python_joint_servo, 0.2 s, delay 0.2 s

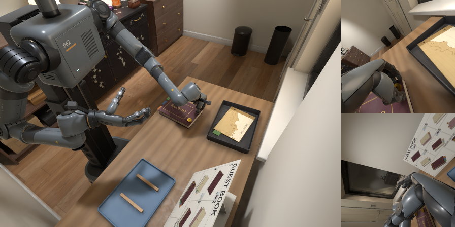R joints -33 22 8 134 -89 33 -127, 431 -172 363, 41 89 21, 87 -32 -38, 96, tips 17 -13 122, 29 106 123, 6 107 125, -18 107 121. L joints 40 12 -45 63 7 -102 121, 616 148 48, 0 -5 -100, -17 -98 5, 32, tips 16 -22 124, 26 -71 125, 6 -71 125, -13 -40 67. Torso joints 743. Camera 716 -585 812, -24 64 -73, 95 30 -5
right.servo_j([-0.575, 0.392, 0.132, 2.339, -1.557, 0.577, -2.222])
right.gripper.move(0.096)
right.move_thumb(0.017, -0.013, 0.122)
right.move_index(0.029, 0.106, 0.123)
right.move_middle(0.006, 0.107, 0.125)
right.move_ring(-0.018, 0.107, 0.121)
left.servo_j([0.692, 0.204, -0.787, 1.095, 0.130, -1.775, 2.111])
left.gripper.move(0.032)
left.move_thumb(0.016, -0.022, 0.124)
left.move_index(0.026, -0.071, 0.125)
left.move_middle(0.006, -0.071, 0.125)
left.move_ring(-0.013, -0.040, 0.067)
torso.move(0.743)

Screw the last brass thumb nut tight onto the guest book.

right.servo_j([-0.575, 0.392, 0.132, 2.338, -1.554, 0.578, -2.224])
left.servo_j([0.694, 0.201, -0.788, 1.091, 0.129, -1.777, 2.113])
left.gripper.move(0.033)
left.move_thumb(0.016, -0.023, 0.124)
left.move_ring(-0.013, -0.040, 0.066)
